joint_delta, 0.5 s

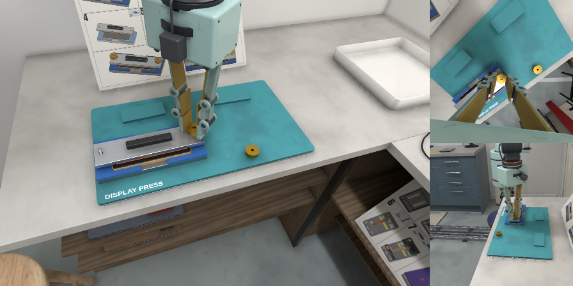R joints -11 68 46 0 65 -31, 1077 194 74, 0 0 -100, 66 -75 0, 27. Torso joints 163. Base. Camera 969 -193 461, 25 62 -74, 94 -33 5

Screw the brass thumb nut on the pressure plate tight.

R499499503500496966473 B500500500
